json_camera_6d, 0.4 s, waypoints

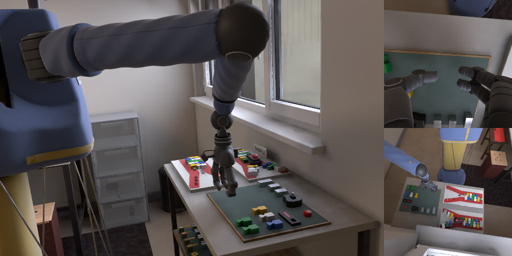R 121 227 1197, 7 97 22, -25 -20 95, 40, tips 0 -32 158, 15 30 160, -15 30 160. Camera 537, -7 -97 -21
{"arm": {"position": [0.121, 0.227, 1.197], "rotation": [-0.965, 0.126, -0.232, -0.253, -0.198, 0.947], "gripper": 0.040, "thumb": [0.000, -0.032, 0.158], "index": [0.015, 0.030, 0.160], "middle": [-0.015, 0.030, 0.160]}}

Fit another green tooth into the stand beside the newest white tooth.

{"arm": {"position": [0.157, 0.268, 1.040], "rotation": [-0.965, 0.126, -0.230, -0.251, -0.192, 0.949], "gripper": 0.040, "thumb": [0.000, -0.032, 0.158], "index": [0.015, 0.031, 0.161], "middle": [-0.015, 0.031, 0.160]}}
